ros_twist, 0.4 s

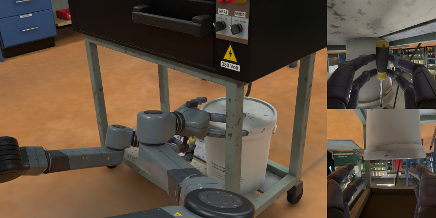R 850 76 413, 97 -6 -25, 6 100 0, 150, tips 23 -82 176, 22 88 176, -22 92 174, -22 -61 176. L 893 271 203, 75 -61 -26, 65 75 10, 26, tips 22 24 175, 22 -22 175, -22 -18 175, -22 20 174. Camera 83 -572 931, 57 69 -44, 75 -66 -6

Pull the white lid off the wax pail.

right_twist: {linear: {x: 0.118, y: -0.052, z: 0.023}, angular: {x: -0.01, y: 0.02, z: -0.12}}
right_gripper: {position: 0.150}
right_thumb: {thumb_x: 0.000, thumb_y: 0.000, thumb_z: 0.000}
right_index: {index_x: 0.000, index_y: 0.000, index_z: 0.000}
right_middle: {middle_x: 0.000, middle_y: 0.000, middle_z: 0.000}
right_ring: {ring_x: 0.000, ring_y: 0.013, ring_z: 0.000}
left_twist: {linear: {x: 0.025, y: 0.009, z: 0.000}, angular: {x: 0.02, y: -0.02, z: 0.00}}
left_gripper: {position: 0.012}
left_thumb: {thumb_x: 0.000, thumb_y: 0.000, thumb_z: 0.000}
left_index: {index_x: 0.000, index_y: 0.000, index_z: 0.000}
left_middle: {middle_x: 0.000, middle_y: 0.000, middle_z: 0.000}
left_ring: {ring_x: 0.000, ring_y: 0.000, ring_z: 0.000}
